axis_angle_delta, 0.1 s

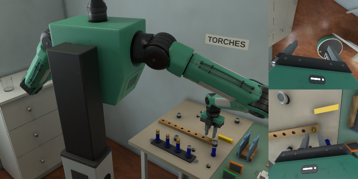R 389 -415 842, 0 1 -100, -25 -97 0, 31. L 453 478 993, 0 0 -100, 0 -100 0, 110. Base. Camera -763 -580 1661, 79 42 -44, 45 -89 -4

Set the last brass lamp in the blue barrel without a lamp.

right position: 0.7 -0.6 -0.8; rotation: -0.64 -0.76 0.11 0.3
left position: 0.0 0.0 0.0; rotation: -0.68 0.73 0.02 0.1
base: 0.0 0.0 0.0
